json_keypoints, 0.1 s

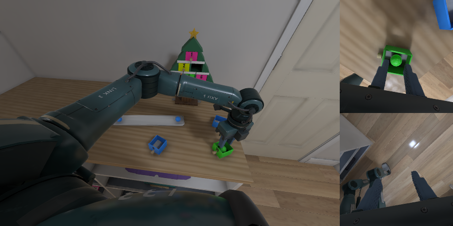R 248 -420 118, -1 0 -100, -26 -97 1, 60. L 456 -40 61, 1 1 -100, 72 -69 0, 31. Base. Head 26 43. Camera 104 36 487, 66 32 -68, 44 -90 0
{"right": {"points": [249.2, -419.7, 237.7, 258.5, -381.5, 117.5, 237.9, -458.6, 117.9]}, "left": {"points": [454.6, -40.3, 180.6, 473.9, -57.1, 60.7, 437.3, -22.2, 60.5]}, "base": [0.0, 0.0, 0.000], "head": [0.452, 0.750]}

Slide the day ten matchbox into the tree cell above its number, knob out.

{"left": {"points": [444.4, -38.2, 185.0, 466.0, -53.4, 65.3, 435.6, -13.1, 65.3]}, "base": [0.0, 0.1, 0.000]}
